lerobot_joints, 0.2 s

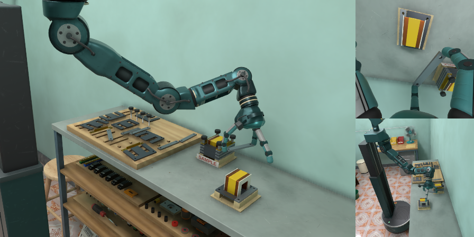R joints 26 49 62 -39 -97 -112, 553 -303 156, 2 0 -100, 22 98 0, 148, tips 0 -116 131, 63 36 152, -63 36 152. Torso joints 744. Base. Camera -315 -943 665, 61 71 -36, 77 -64 5
{"j1.pos": 25.6, "j2.pos": 48.6, "j3.pos": 61.7, "j4.pos": -38.9, "j5.pos": -96.7, "j6.pos": -112.3, "grip.pos": 100, "thumb_x.pos": 0.0, "thumb_y.pos": -115.9, "thumb_z.pos": 131.2, "index_x.pos": 63.0, "index_y.pos": 36.4, "index_z.pos": 151.5, "middle_x.pos": -62.7, "middle_y.pos": 36.2, "middle_z.pos": 151.5, "t1.pos": 743.5, "forward.pos": 0.0, "left.pos": 0.0, "turn_left.pos": 0.0}

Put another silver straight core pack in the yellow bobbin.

{"j1.pos": 29.7, "j2.pos": 39.5, "j3.pos": 74.3, "j4.pos": -33.8, "j5.pos": -90.8, "j6.pos": -127.8, "grip.pos": 96, "thumb_x.pos": 0.0, "thumb_y.pos": -115.4, "thumb_z.pos": 131.3, "index_x.pos": 51.8, "index_y.pos": 30.2, "index_z.pos": 153.4, "middle_x.pos": -51.6, "middle_y.pos": 29.7, "middle_z.pos": 153.3, "t1.pos": 743.6, "forward.pos": 0.0, "left.pos": 0.0, "turn_left.pos": 0.0}
